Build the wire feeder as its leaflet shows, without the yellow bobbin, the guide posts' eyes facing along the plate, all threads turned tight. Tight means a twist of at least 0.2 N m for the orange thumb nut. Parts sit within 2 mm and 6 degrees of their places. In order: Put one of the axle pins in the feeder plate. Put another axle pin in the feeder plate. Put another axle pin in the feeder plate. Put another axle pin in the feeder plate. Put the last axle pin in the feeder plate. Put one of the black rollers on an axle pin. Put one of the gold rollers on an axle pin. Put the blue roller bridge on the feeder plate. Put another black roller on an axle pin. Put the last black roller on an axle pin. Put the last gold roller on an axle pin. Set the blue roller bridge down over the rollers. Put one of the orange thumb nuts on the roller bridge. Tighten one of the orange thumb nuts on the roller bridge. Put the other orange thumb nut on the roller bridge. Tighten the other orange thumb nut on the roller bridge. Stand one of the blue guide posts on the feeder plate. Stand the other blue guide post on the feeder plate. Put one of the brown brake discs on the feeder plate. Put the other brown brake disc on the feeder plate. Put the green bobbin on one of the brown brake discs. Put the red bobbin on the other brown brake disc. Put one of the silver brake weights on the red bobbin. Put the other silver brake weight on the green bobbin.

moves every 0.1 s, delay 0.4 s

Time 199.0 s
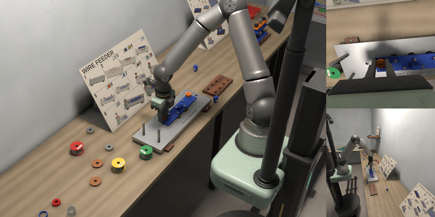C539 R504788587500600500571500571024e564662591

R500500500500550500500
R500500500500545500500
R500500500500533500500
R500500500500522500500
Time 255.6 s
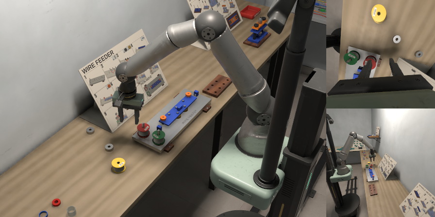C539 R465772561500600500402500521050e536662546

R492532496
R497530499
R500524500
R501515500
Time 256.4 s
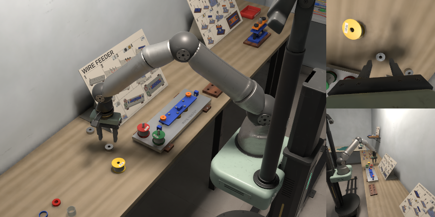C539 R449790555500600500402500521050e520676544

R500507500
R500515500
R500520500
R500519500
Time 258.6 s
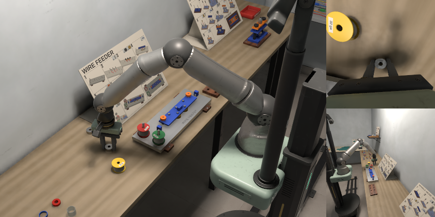C539 R449800555500600500402500521032e516681545

R526461510e530468507
R537470515
R544477518
R546481518
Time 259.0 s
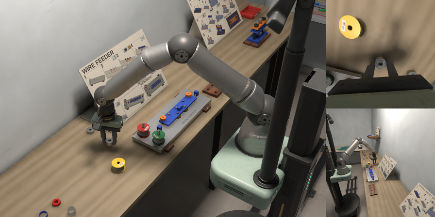C539 R452787556500600500402500521032e523673545

R544485519
R540489517
R529498512
R517506506
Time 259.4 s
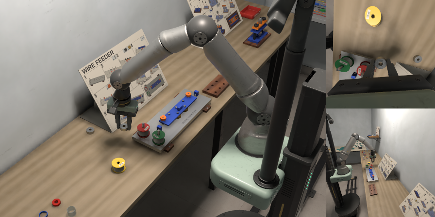C539 R470776563500600500402500521032e538659548

R507507503
hold
hold
hold
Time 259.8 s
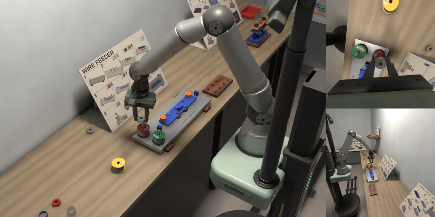C539 R483775568500600500402500521032e547654549

R500501500
R500503500
R500505500
R500506500
R500505500
R500505500
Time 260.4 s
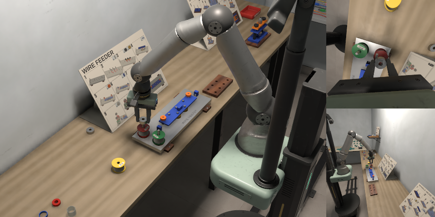C539 R484776569500600500402500521032e546655550

R500505500
R500505500
R500505500
R500505500
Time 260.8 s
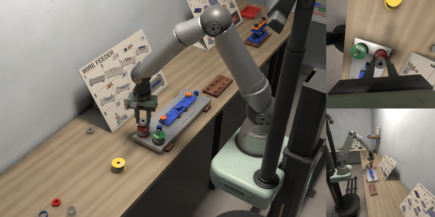C539 R484778569500600500402500521032e545656550

R500505500
R500505500
R500504500
hold
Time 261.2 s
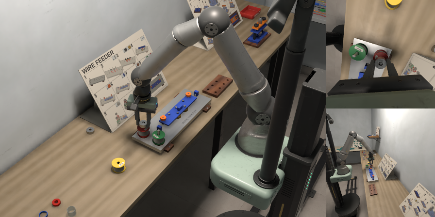C539 R484780569500600500402500521032e543657550

hold
hold
R500500500500500500512
hold
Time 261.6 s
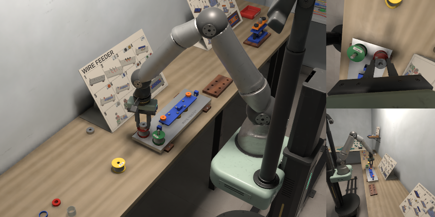C539 R484782569500600500402500521032e542657550

hold
hold
R499495500
R499488500
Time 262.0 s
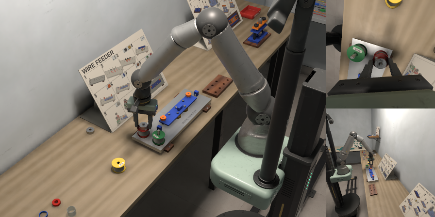C539 R484782569500600500402500521044e542657550

R491482502501501500506
R476478505502501500500
R463482508504502499500
R456491510506503498500
R452499510506503498500
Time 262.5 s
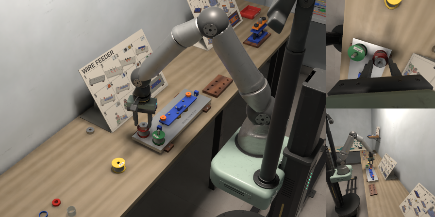C539 R483779569500600500402500521044e544656550

R451501510506503499500
R451500510506504499500
R452500510506504499500
R452501511506503499500
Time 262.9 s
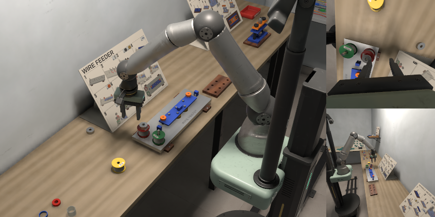C539 R466773572502600507403501525050e534663548

R452502510506503499500
R457507509506503499500
R467516507504502499500
R479524505502501500500
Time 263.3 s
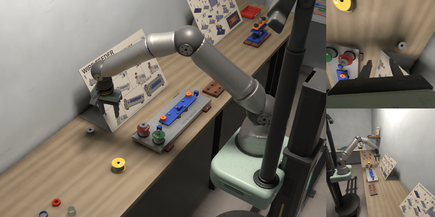C539 R445773577505599515405501530050e519678547

R488530503
R495529501
R498524500
R500515500
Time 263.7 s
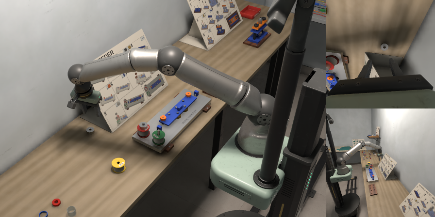C539 R428778581509597521406501534050e507696548

hold
R500501500
R500500500
hold
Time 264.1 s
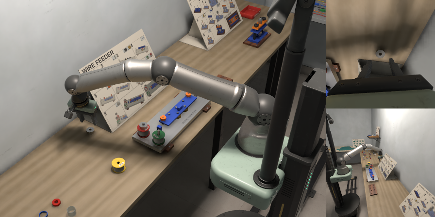C539 R426789581508597522406500534050e504702548

R501504500
R500511500
R500518500
R500521500
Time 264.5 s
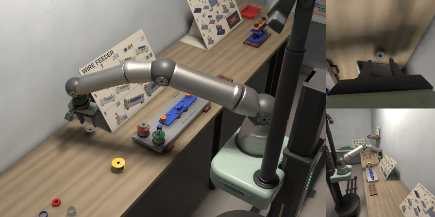C539 R426790581508597522406500534050e504702548

R500517500
R500510500
R500503500
R500501500
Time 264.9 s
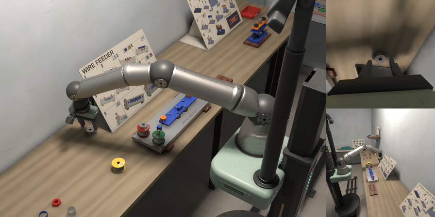C539 R427797581508597522406500534050e503705548

R500501500501500500460
R500500500501500500460
R500500499500500500467
hold
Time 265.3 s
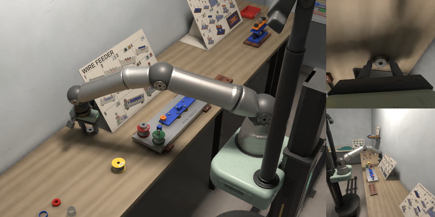C539 R426799581508597522406500534050e503707549

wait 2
R504493498
R510486496
R521477490
R531474485
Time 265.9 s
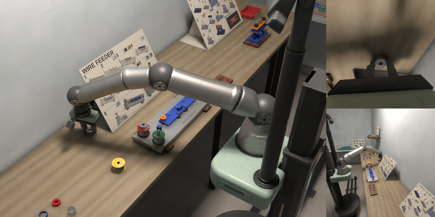C539 R427800581508597522406500534032e503707548

R537471482
R539473482
R541474481e531458490
R542476481
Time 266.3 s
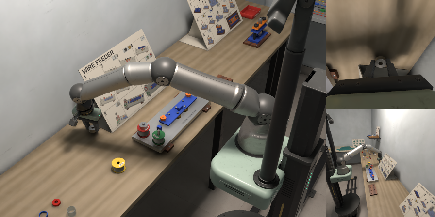C539 R433793578508597522406500534032e509692544

R543479484
R545482485
R547485486
R548489488
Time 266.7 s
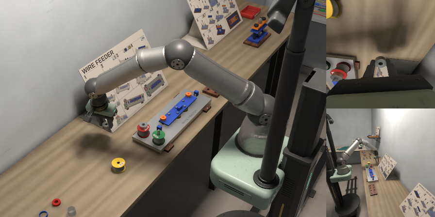C539 R450781570507597523406499534032e522673539

R549494490
R550498492
R548500493
R544501493
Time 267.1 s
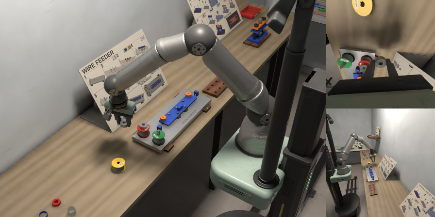C539 R470774563507597522406499534032e538660535

R532503495
R520505497
R509504499
hold
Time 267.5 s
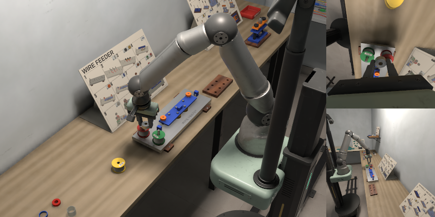C539 R492773559507597523406499534032e552652535

hold
hold
R500502500
R500504500
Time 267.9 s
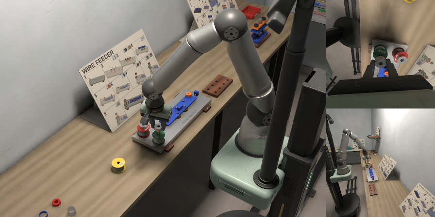C539 R499775558508597522406500534032e555651535

R500505500
R500505500
R500505500
R500505500
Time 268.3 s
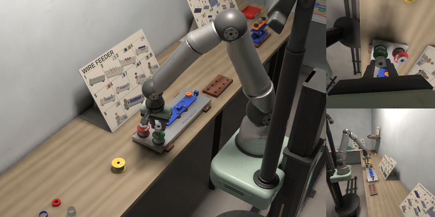C539 R499776558508597522406500534032e554651534

R500505500
R500505500
R500505500
R500505500
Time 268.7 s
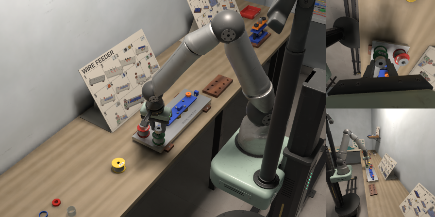C539 R499778558508597522406500534032e552652534

R500505500
R500505500
R500504500
hold
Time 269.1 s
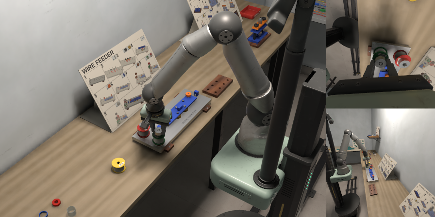C539 R499780558508597522406500534032e550653534

hold
R500500500500500500512
hold
hold
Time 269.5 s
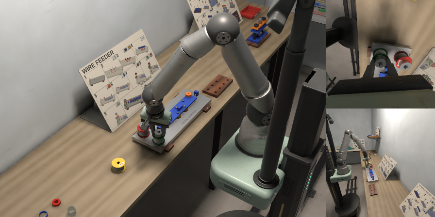C539 R499782558508597522406500534032e549653533

hold
R500499500
R500494500
R500487500500500500526
R501476499
R503467498
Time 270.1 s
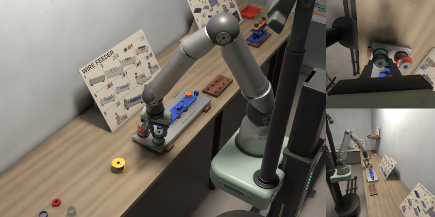C539 R499782558508597522406500534044e549653534

R508463495
R512467492
R511476493
R507485495
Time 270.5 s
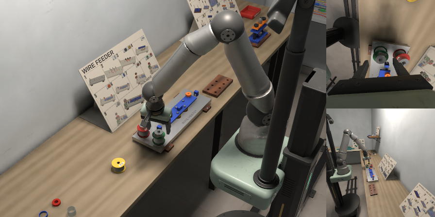C539 R500774558508597522406500534070e557649535

R503493498
hold
R500500500
hold
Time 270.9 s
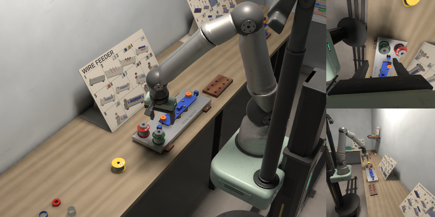C539 R504761555508597522406499534070e569646537

hold
hold
hold
hold
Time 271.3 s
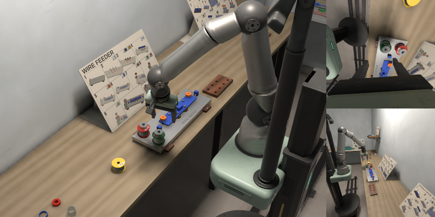C539 R505760555508597522406500534070e569645537

hold
hold
hold
hold
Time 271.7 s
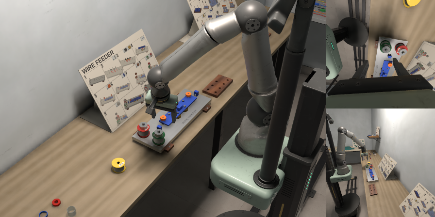C539 R505760555508597522406500534070e569645537

hold
hold
hold
hold
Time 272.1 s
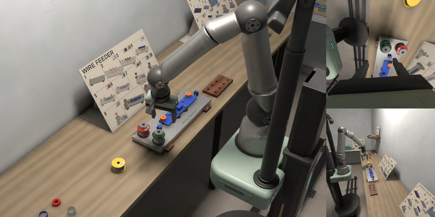C539 R504760555508597522406500534070e569645537

done
